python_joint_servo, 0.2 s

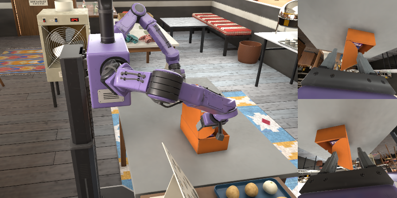R joints 129 63 26 106 -16 -59 -76, 434 -240 195, -5 64 -77, -100 -8 -1, 62. L joints 134 47 21 121 -12 -28 -76, 411 131 196, 6 -64 -76, 100 8 0, 62. Torso joints 807. Base. Camera 6 -1208 842, 15 88 -45, 99 -17 1
right.servo_j([2.260, 1.096, 0.451, 1.858, -0.275, -1.034, -1.333])
right.gripper.move(0.062)
left.servo_j([2.332, 0.812, 0.374, 2.118, -0.206, -0.494, -1.319])
left.gripper.move(0.062)
torso.move(0.807)
base.move(0.000, 0.000, 0.000)

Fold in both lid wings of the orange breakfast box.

right.servo_j([2.205, 1.020, 0.516, 1.890, -0.284, -0.943, -1.300])
left.servo_j([2.287, 0.726, 0.442, 2.124, -0.196, -0.419, -1.289])
